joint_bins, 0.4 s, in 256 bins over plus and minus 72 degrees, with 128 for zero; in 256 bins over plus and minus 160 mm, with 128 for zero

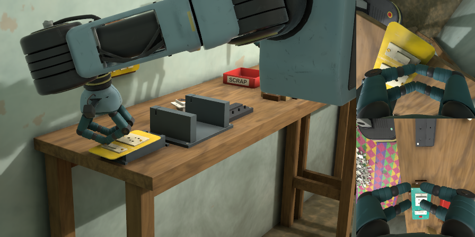R joints 104 91 -104 108 -90 89 -163, 394 -432 144, 0 0 -100, 100 0 0, 14, tips 19 -15 109, 19 15 109, -19 15 109, -19 -15 110. L joints 70 39 -84 95 -101 77 85, 479 129 27, -1 -17 -99, 87 48 -9, 0, tips 19 6 108, 19 -6 109, -19 -5 108, -19 5 108. Torso joints 672. Base. Camera -313 898 434, 59 -75 -31, -79 -62 0

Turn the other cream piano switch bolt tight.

128 128 128 128 128 128 128 31 128 128 128 128 128 128 128 128 128 128 128 128 131 125 124 127 131 136 44 0 128 128 128 128 128 128 128 128 128 128 128 128 128 128 128 128
